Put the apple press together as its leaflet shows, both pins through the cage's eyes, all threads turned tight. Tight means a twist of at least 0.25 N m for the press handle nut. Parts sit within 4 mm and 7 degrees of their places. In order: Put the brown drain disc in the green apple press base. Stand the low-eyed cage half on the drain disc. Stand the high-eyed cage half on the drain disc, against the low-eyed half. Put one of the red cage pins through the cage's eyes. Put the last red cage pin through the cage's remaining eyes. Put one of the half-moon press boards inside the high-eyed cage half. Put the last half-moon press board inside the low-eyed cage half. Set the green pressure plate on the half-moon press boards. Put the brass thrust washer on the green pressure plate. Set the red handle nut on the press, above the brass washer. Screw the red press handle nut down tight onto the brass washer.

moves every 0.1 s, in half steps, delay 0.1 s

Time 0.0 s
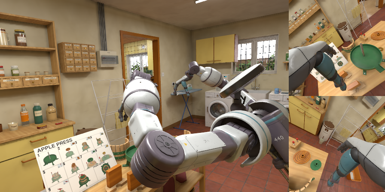C508 R577554638501600500434500575119t521486652i530630654m506630655e694556627 L480568489500600500566500425119t521513652i530370654m506370654e506560365

hold
R500496500 L500496500
R502488500e494498502 L500488500e502486498
R502476498e492494502 L500478498e504474496
R500468498e492482500 L502468498e508460492
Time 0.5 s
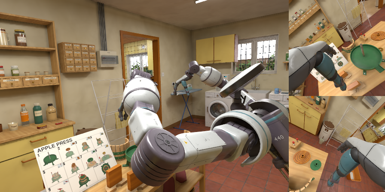C508 R577552638500600500434500575119t521486652i530630654m506630655e694556627 L479566489501600500566500425119t521513652i530370654m506370654e506558365

R500460498e492476498 L502462498e512446493
R500452498e488472497 L502452500e512438493
R500454500e492468498 L500452500e512440493
R500462502e498468496 L498462500e508450494
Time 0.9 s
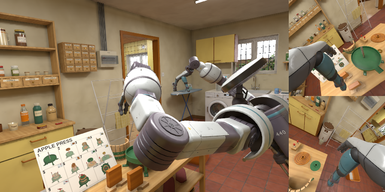C508 R577543638500600500433500575119t521486652i530630654m506630655e691551627 L480556489500600500566500425119t521514652i530370654m506370654e508547364

R500466500502500500500e498470496 L500466500502500500500e506456494
R500458500e498464496 L500458502e508448494
R500454498e498460496 L500454500e510444495
R500460500e498464496 L502458500e508448496
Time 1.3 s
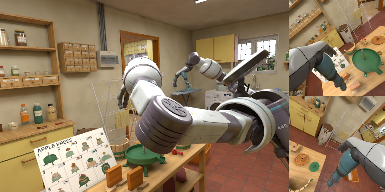C508 R577534638500600501434499575119t521486652i530630654m506630655e691544626 L480548489500600500566500425119t521513652i530370654m506370654e511535362

R500460500e496466496 L502460500e508450496
R500460500e498464496 L500460500e508452496
R500464500e500466496 L498464500e506456496
R500464500e500466496 L500466500e504456496
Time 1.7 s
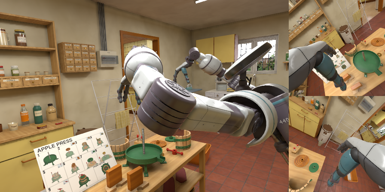C508 R578525638500600501433499575119t521486652i530630654m506630655e690536625 L480539489500600500566500425119t521513652i530370654m506370654e513524362

R500458500e500462496 L500460500500500502500e506450496
R500454500e500458496 L500456500e508446496
R502458500e500460496 L500458500e508448496
R502458500e500462496 L500458500e508448496
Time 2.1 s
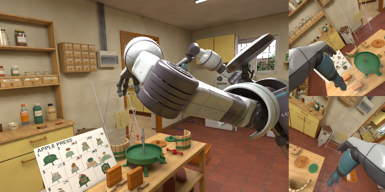C508 R578516638500600501434499575119t521486652i530630654m506630655e690527624 L480530489500600500566500425119t521513652i530370654m506370654e514513361

R500458500e500460494 L500456500e508448496
R498462498e502460494 L500460500e508450494
R500464498e504462494 L500464500e508452494
R500462500e502462494 L500464500e508452494
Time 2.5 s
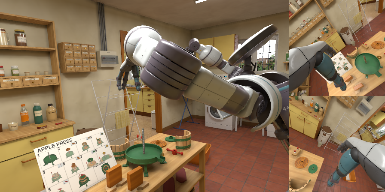C508 R578507638500600501434499575119t521486652i530630654m506630655e690519623 L480522489500600500566500425119t521513652i530370654m506370654e516501360

R500462500e502462494 L502462500e508450494
R500462500e502460492 L500460500e510444495
R500462500e505460490 L500462500e510442495
R500468502e507460490 L500468500e510442495
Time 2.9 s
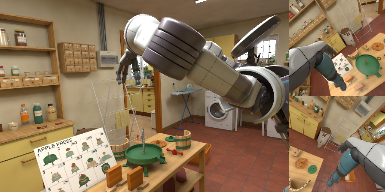C508 R578499638500600501433499575119t521486652i530630654m506630655e690510622 L480513489500600500566500425119t521513652i530370654m506370654e518490360

R498476502e509462488 L498474502e508444494
R498490504e506476492 L498486502e506458498
R496502504498500500500 L498498504500500498500e502478500
R498510504 L498508502
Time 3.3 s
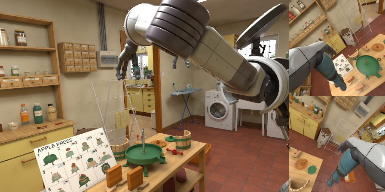C508 R577495638500600501433500575119t521486652i530630654m506630655e691502620 L480509489500600500566500425119t521513652i530370654m506370654e520478359

hold
hold
L502494498
hold
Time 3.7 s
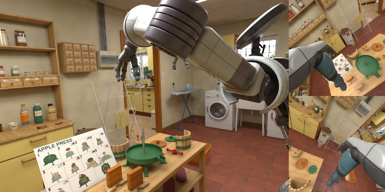C508 R577496639501600500433500575119t521486652i530630654m506630655e691503620 L479510490501600500566499425119t521513652i530370654m506370654e519478359

hold
L498500498
L494502496
L492502492
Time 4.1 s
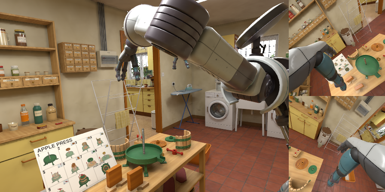C508 R577496638500600500433500575119t521486652i530630654m506630655e691503620 L479510489501600500566500425119t521513652i530370654m506370654e519478359

R500498498 L491504489500502498500e502508494
L489506485e505510490
L487510485502502498500e503518488
L485510483e501522488
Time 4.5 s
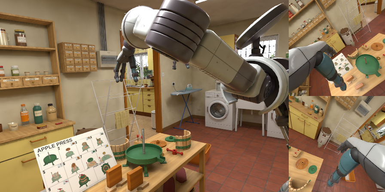C508 R577496638500600500433500575119t521486652i530630654m506630655e691503620 L477511487502600500565499424119t521514652i530370654m506370654e519480358

L483514481502502498500e499526488
L483518481502504496500e499528488
L481520481502504496500e496530492
L481524483502504496500e497534490
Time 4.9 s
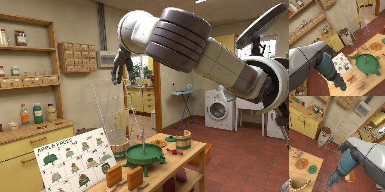C508 R577496638500600500433500575119t521486652i530630654m506630655e691503620 L474515483504600502563499423119t521514652i530370654m506370654e519486355

L481524485502506496500e494536492
L481528485502506496500e494540492
L483530487502508496500
L482534491502510496500
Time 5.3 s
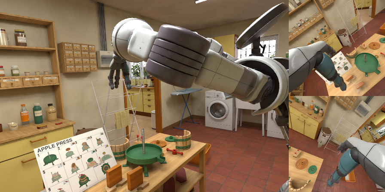C508 R577496638500600500433500575119t521486652i530630654m506630655e691503620 L470520480507600504560499420119t521513652i530370654m506370654e518495353

L484534497502510496500e488544501
L486536501502510496500e486546505
L488538505502512498500e483548509
L489538511502514498500e483544511
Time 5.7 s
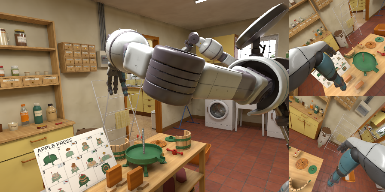C508 R577496638500600500433500575119t521486652i530630654m506630655e691503620 L467528480511599505553499415119t521513652i530370654m506370654e516504353

L491538518502516498500e481548513
L495542522502516496500e477548521
L495536526502516498500e479540523
L498536530502518500500e478538527
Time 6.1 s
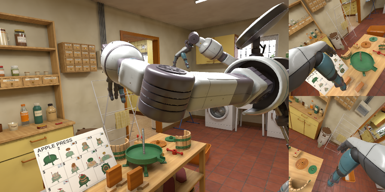C508 R577495638500600500433500575119t521486652i530630654m506630655e691503620 L465536484513599506543500410119t521513652i530370654m506370654e512514356

Re500500502 L500534536502520500500e476536529
L502532540502520500500
L505530546502522502500
L507530550502522502500e474526539
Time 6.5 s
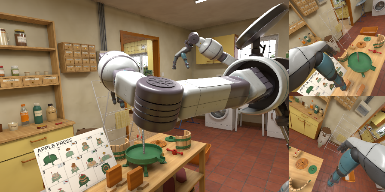C508 R577495638500600500433500575119t521486652i530630654m506630655e691503620 L466543492514599506529501404119t521514652i530370654m506370654e507521362

L505526546502520502500e476514539
L507520546502520504500e476510541
L512518545500518504500e478510539
L512514545500518504500e478506541
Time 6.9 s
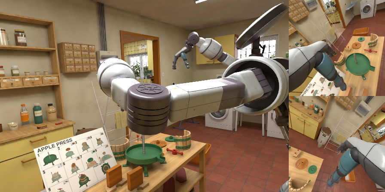C508 R577496638501600500433500575119t521486652i530630654m506630655e691503620 L467548502512599504514503401119t521514652i530370654m506370654e502526371

L510512545500518506500e480502537
L510512543500518506500e482500535
L510508541500518506500e482498537
L510508537500516506500e484494535
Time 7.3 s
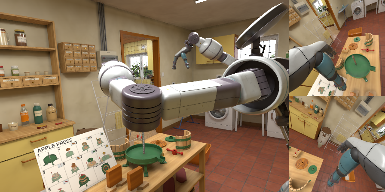C508 R577495638500600500433500575119t521486652i530630654m506630655e691503620 L469551511509600502500502400119t521514652i530370654m506370654e497527379

L510508535500514506500e486494531
L508500533500514506500e488490527
R500502500 L510504529498512506500e488492527
L507502524500510504500e491494522
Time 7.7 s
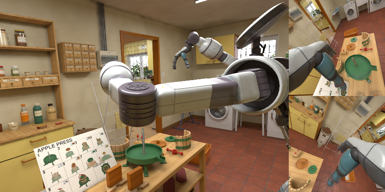C508 R577496638500600500433500575119t521486652i530630654m506630655e692502620 L471552518505600501489501401119t521514652i530370654m506370654e494525386

L505502520500510504500e493494518
L505500516500508504500e493492518
L505498514500506504500e495492512
L503502510500506502500e495496512
